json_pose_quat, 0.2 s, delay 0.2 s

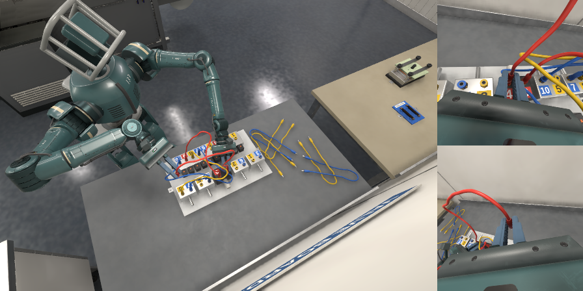R 544 -186 1230, 88 -13 -45, -15 -99 -1, 11. L 645 20 980, 56 -62 -55, -75 -66 0, 11. Base. Camera 814 -380 1955, -24 44 -87, 87 50 1
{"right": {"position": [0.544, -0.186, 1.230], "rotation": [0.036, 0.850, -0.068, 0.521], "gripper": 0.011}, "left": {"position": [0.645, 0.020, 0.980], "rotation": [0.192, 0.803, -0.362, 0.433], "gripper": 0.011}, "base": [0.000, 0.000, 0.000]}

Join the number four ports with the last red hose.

{"right": {"position": [0.545, -0.186, 1.230], "gripper": 0.000}, "left": {"position": [0.646, 0.019, 0.954], "rotation": [0.185, 0.810, -0.365, 0.420], "gripper": 0.000}}
